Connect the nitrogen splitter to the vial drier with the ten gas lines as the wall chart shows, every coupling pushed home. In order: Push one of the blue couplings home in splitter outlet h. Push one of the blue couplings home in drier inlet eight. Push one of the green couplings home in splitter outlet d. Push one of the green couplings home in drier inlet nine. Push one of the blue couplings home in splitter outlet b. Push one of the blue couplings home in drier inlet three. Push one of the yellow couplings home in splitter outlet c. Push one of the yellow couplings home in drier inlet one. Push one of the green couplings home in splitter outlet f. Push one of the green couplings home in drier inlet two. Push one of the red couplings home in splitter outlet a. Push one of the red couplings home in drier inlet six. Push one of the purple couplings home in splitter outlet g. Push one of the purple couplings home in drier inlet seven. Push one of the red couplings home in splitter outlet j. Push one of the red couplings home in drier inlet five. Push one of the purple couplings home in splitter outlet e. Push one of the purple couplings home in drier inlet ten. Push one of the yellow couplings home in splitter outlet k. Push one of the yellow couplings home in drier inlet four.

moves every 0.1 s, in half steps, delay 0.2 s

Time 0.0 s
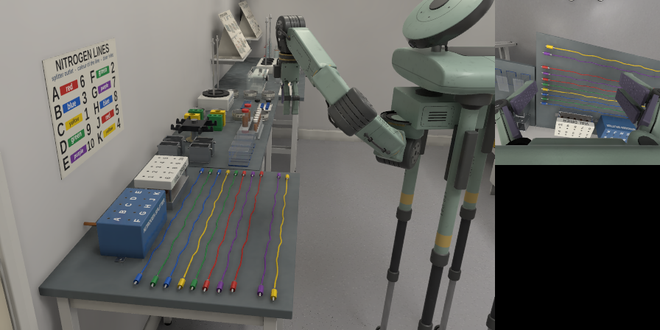C522 R533592598500600500508500400120e567574526

hold
R500494500
R500482500e500482500
R500464500e500464500
R500452500e500454500
R500446500e500452502
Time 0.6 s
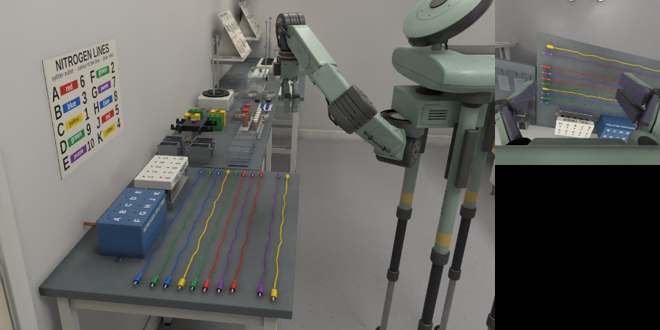C522 R533588598500600500508500400120e567570526

R500448500e500452502
R500456500e500456500
R500466500e501460496
R500484500e499476496
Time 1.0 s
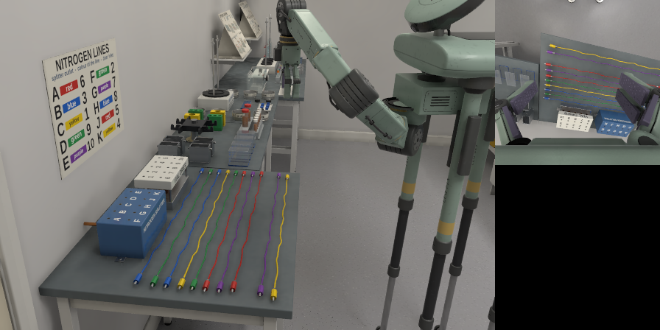C522 R533577598500600500508500400120e567560527

Re500492498
hold
hold
hold
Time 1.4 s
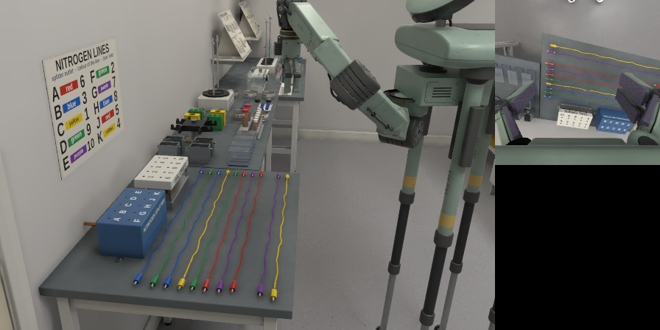C522 R532575598500600500508500400120e567557526

hold
B501502499
B504508496
B508515492
B512521488
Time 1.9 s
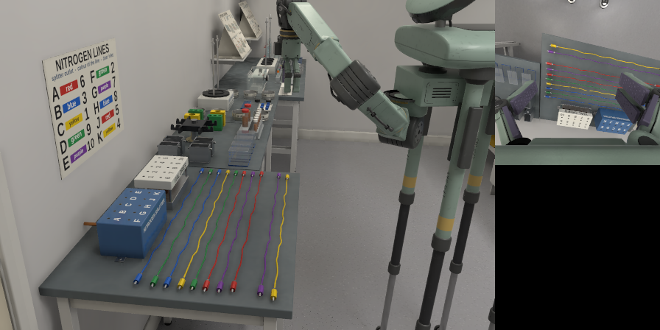C522 R532575598500600500508500400120e566557525

B515526485
B517531482
B520536480
B521539479
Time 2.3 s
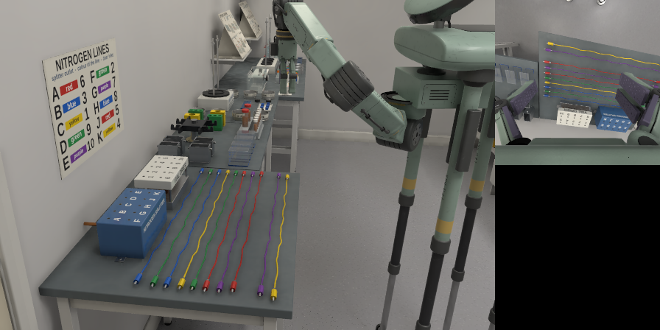C522 R528575593500600500504500400120e559557519

B522540478
B523541476
B523540477
B523539478
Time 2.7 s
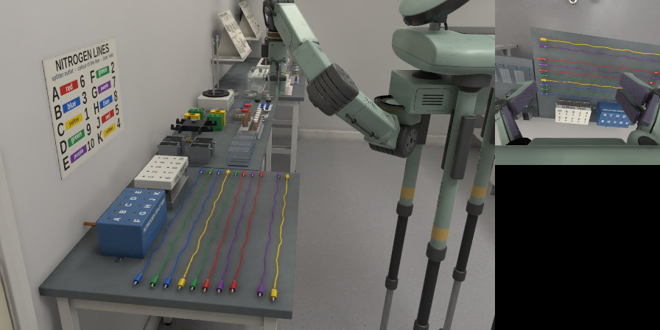C522 R521575585500600500497500400120e546557509

B522538479
B519535480
B516530482
B514525485
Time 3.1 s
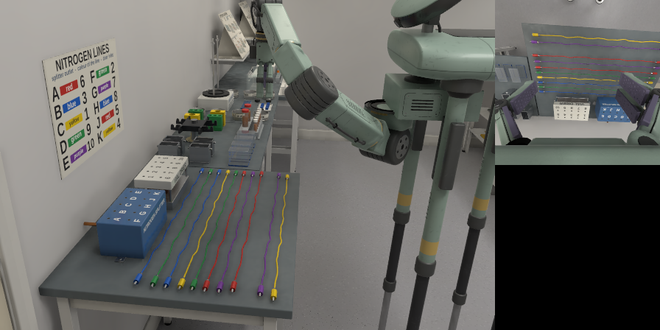C522 R512575578500600500491500400120e533557501

B511519489
B507513493
B504507496
hold
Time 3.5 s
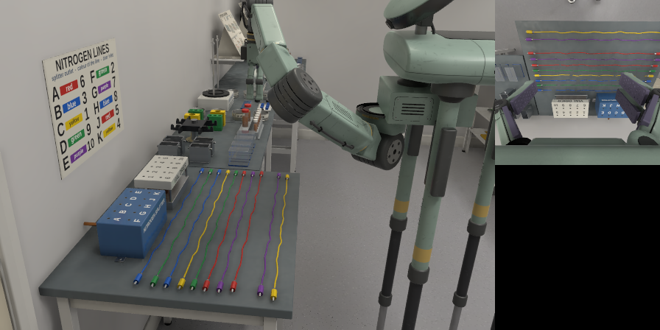C522 R507575574500600500487500401120e526557497

hold
hold
hold
hold
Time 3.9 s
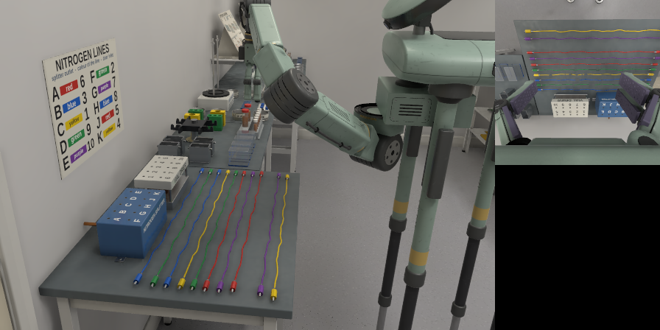C522 R507575574500600500486500401120e526557497

hold
E498500
E485501
E469503
E462503
E471503
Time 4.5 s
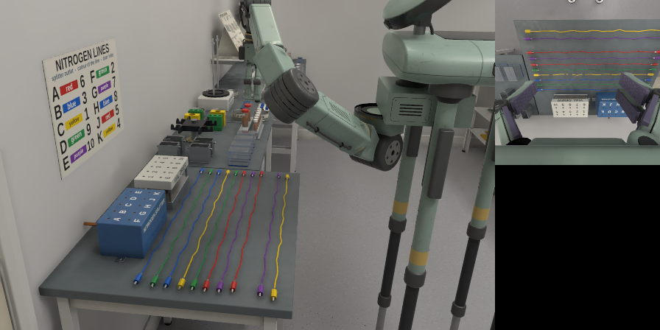C522 R507575574500600500486500401120e526557497

hold
hold
hold
hold
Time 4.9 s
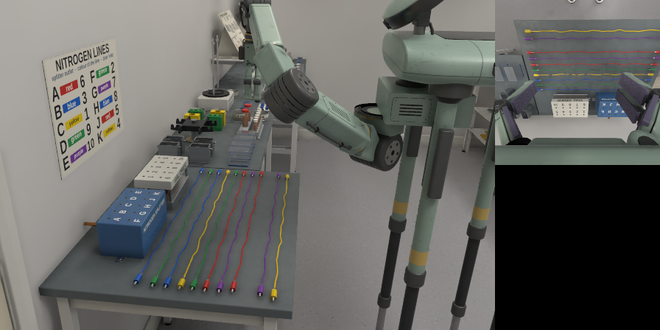C522 R507575574500600500486500401120e526557497

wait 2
R485514478500490500460
R468532451500478500460
R451546427500468500460
R441554414498460502460
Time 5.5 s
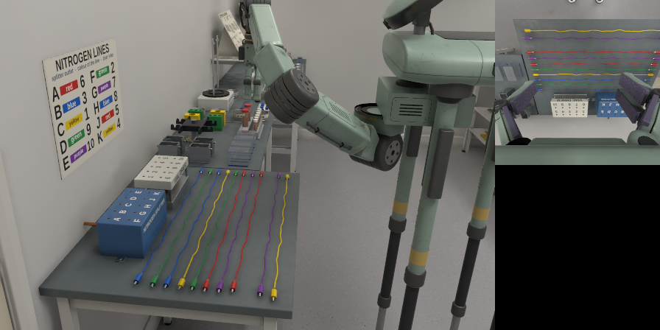C522 R505577571500600500491500400118e527559493

R437560409498456502460e543522440
R436560407498456502460e556502447
R436560405498456502460e551506454
R438558407498458502460e534520462
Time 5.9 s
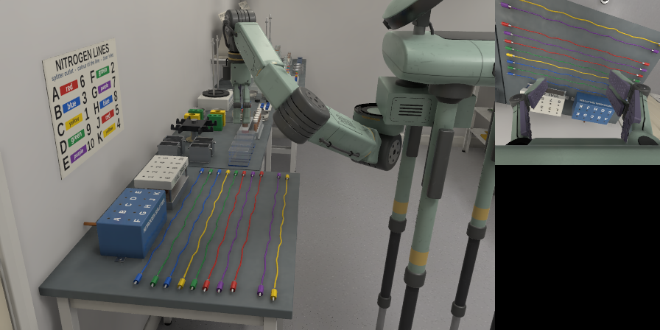C522 R492589553500600500521500402086e535564480

R436560407498456502460e522528467
R436560407498456502460e517528474
R434560403498456502460
R434560403498456502467
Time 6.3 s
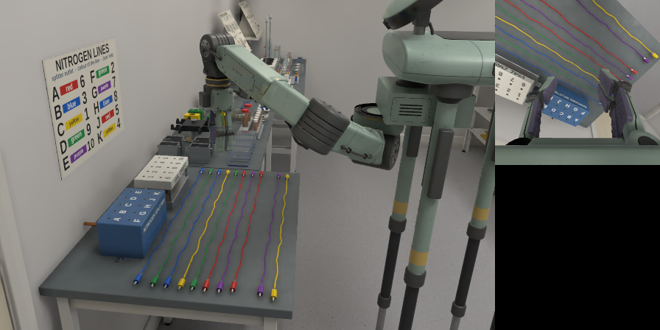C522 R479601533500600499551499414059e540569473

R434560405498456504500
R434562405497454504500
R434562405496454502500
R434560407498456502500
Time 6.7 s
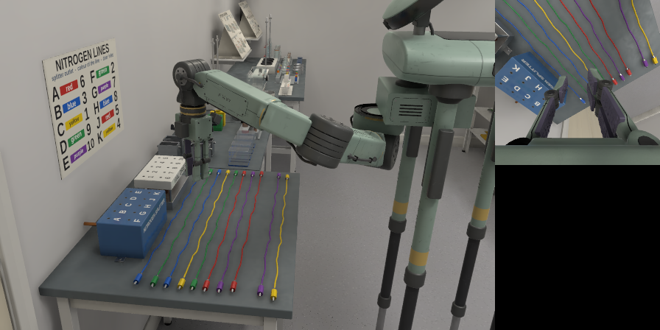C522 R465615513499600498576499435023e541576470

R434560407498458504500
R437558411497458504500
R439560415496458502500
R442564422498462502500
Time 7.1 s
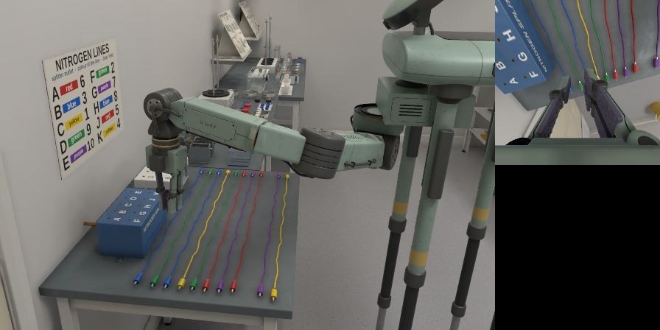C522 R451628493499600496593499462022e536582471

R457568443498472504500
R471570459498482502500
R483562480498490502500
R491552495
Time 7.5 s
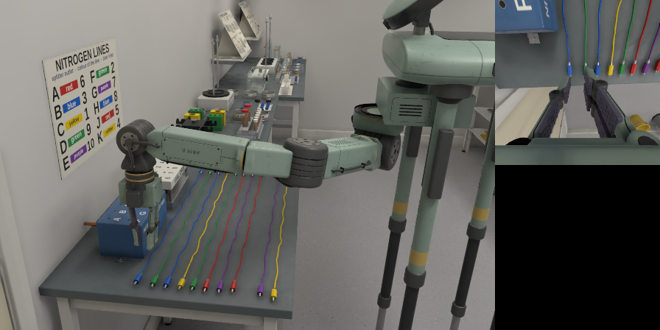C522 R441642478500600496599499486022e530590475

R496530502
hold
hold
hold
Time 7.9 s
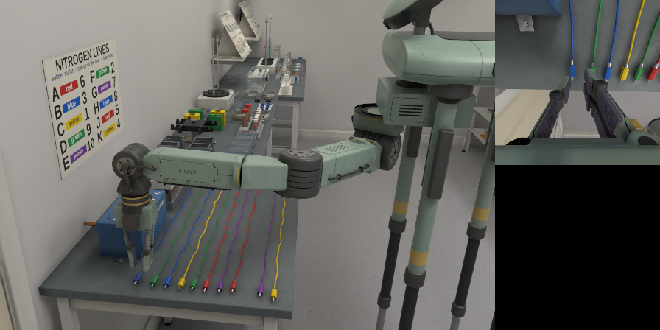C522 R439651476500600495599500489022e530593474

R500500500
hold
Re498486502
Re500470504
Re501456508
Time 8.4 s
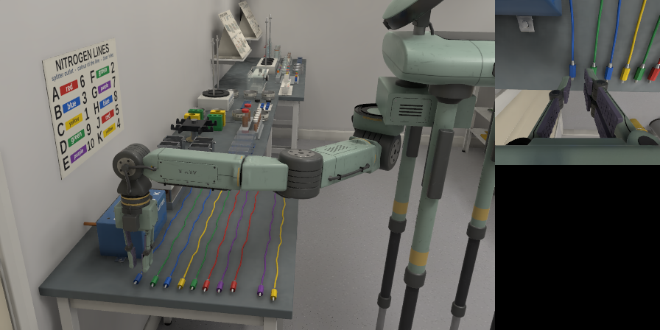C522 R439651476499600495599500489022e530592474

Re499450512
Re498448516
Re496448521
Re495452523
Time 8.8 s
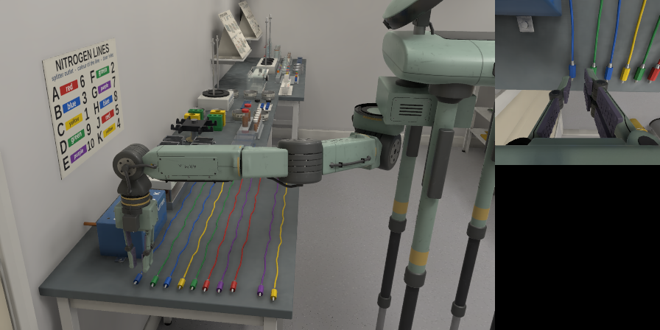C522 R439651476499600495599500489022e529582477

Re496464519
hold
hold
hold
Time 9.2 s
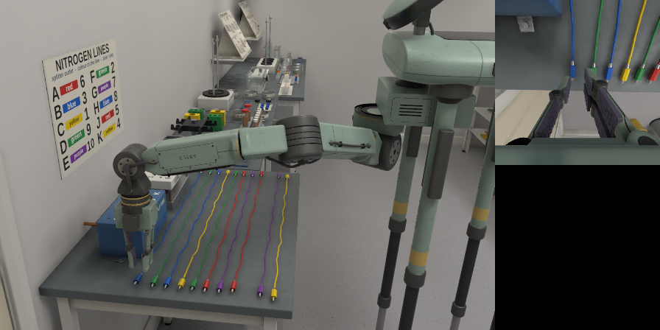C522 R439651476499600495599500489022e529575480

R492526517500506500500
R486548532500510500500
R489558527500508500500
R495544509
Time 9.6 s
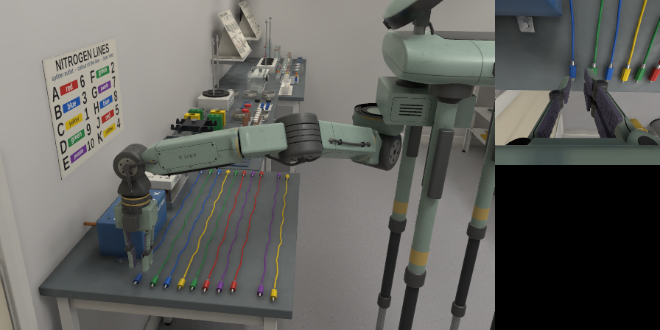C522 R438654478499600495599500486022e527578481

R500528500
R500514498
R500510498500500500478
hold
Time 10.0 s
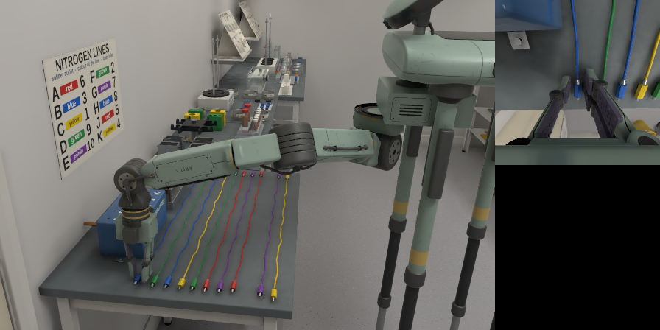C522 R437662481499600495599500484022e526581481

hold
hold
hold
hold
